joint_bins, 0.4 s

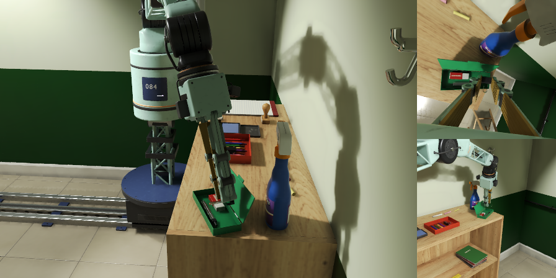R joints -15 76 31 12 53 79, 1198 370 86, 30 25 -92, 88 29 37, 31. Torso joints 164. Camera 1898 377 488, -92 -6 -38, -6 100 1

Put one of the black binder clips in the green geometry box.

128 129 129 128 125 128 0 128
